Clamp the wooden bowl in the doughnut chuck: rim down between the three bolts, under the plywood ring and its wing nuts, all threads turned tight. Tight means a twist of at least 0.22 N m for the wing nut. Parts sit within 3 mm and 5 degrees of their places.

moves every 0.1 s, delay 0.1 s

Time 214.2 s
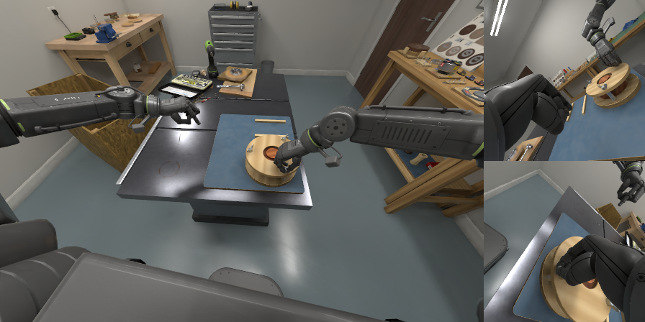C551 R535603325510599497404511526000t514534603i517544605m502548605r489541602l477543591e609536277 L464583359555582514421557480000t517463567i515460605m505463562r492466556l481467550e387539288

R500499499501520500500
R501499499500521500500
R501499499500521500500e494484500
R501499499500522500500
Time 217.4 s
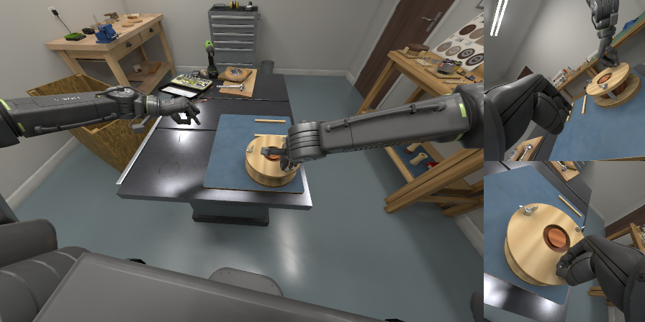C551 R534603329498600490520510597000t513533603i518545605m506547604r489542602l477543591e595524285 L464583359555582514421557480000t517463567i515460605m505463562r492466556l481467550e387539288

Rt501499500i499501500m499503501r500502500l500502500
Rt500499499i500501499m499503500r500502499l500503500
Rt500498500i500502500m499503500r500503499l500504500
Rt500495501i500506500m499506500r500508500l500509500
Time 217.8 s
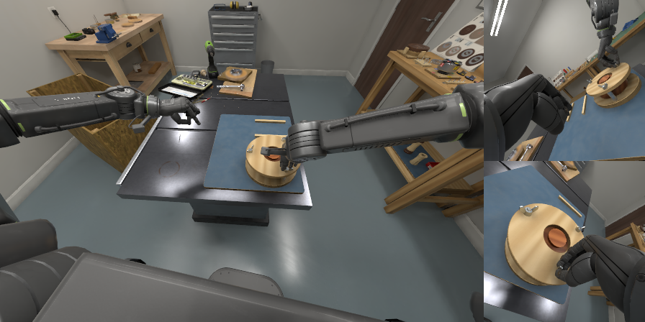C551 R534603329498599490520510597005t513531603i518547605m504550605r489544602l477545591e595524285 L464583359555582514421557480000t517463567i515460605m505463562r492466556l481467550e387539288

Rt500495501i500507499m499504500r500509501
Ri500504500m500501500l500507500
hold
Rt499498501
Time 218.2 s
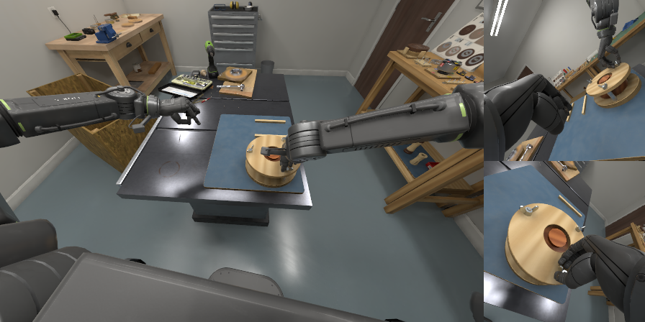C551 R534603329498599490520510597014t513527604i518554605m503554605r489553602l477555591e595524285 L464583359555582514421557480000t517463567i515460605m505463562r492466556l481467550e387539288

Rr500501500
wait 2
R501486499
R501475499500498500500i500501500m500501501
R501474498500489500500
